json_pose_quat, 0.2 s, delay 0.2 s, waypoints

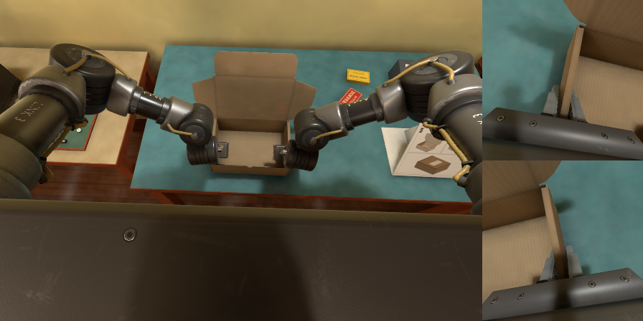R 458 -142 31, 47 -1 -88, -1 -100 1, 16. L 463 107 31, 47 0 -88, -1 -100 0, 16. Base. Camera 103 2 747, 41 1 -91, 3 -100 0
{"right": {"position": [0.458, -0.142, 0.031], "rotation": [0.004, 0.970, -0.006, 0.245], "gripper": 0.016}, "left": {"position": [0.463, 0.107, 0.031], "rotation": [0.001, 0.970, -0.007, 0.244], "gripper": 0.016}, "base": [0.000, 0.000, 0.000]}

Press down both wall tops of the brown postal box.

{"right": {"position": [0.461, -0.143, 0.019], "rotation": [0.000, 0.965, -0.006, 0.260], "gripper": 0.028}, "left": {"position": [0.466, 0.107, 0.019], "rotation": [0.002, 0.966, -0.005, 0.257], "gripper": 0.028}}
